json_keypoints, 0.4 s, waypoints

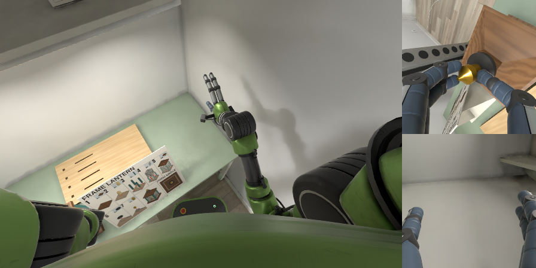R 529 -99 485, 96 25 -8, 7 2 100, 126, tips 0 -75 146, 12 74 147, -12 74 147. L 134 620 279, -44 -47 -76, 52 57 -64, 22, tips 0 20 146, 12 -19 147, -12 -20 147. Base. Head -8 64. Camera 93 -6 1017, 43 -6 -90, -14 -99 0
{"right": {"points": [413.3, -129.8, 493.6, 523.7, -100.7, 411.7, 534.4, -97.8, 557.4], "thumb": [0.0, -74.9, 145.6], "index": [11.5, 73.7, 146.7], "middle": [-11.5, 73.7, 146.7]}, "left": {"points": [186.6, 677.0, 370.7, 144.9, 632.1, 265.4, 123.3, 608.5, 292.4], "thumb": [0.0, 19.7, 146.0], "index": [11.5, -18.5, 147.3], "middle": [-11.5, -20.1, 146.8]}, "base": [0.0, 0.0, 0.000], "head": [-0.138, 1.118]}

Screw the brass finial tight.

{"right": {"points": [413.4, -129.9, 493.5, 523.8, -100.8, 411.7, 534.4, -98.1, 557.4], "thumb": [0.0, -74.8, 145.6], "index": [11.5, 73.6, 146.8], "middle": [-11.5, 73.6, 146.8]}, "left": {"points": [186.5, 676.7, 370.8, 139.8, 626.4, 271.7, 128.1, 613.5, 286.4], "thumb": [0.0, -2.1, 136.0], "index": [11.5, -1.4, 140.7], "middle": [-11.5, -3.9, 141.3]}, "base": [0.0, -0.1, 0.000], "head": [-0.139, 1.115]}
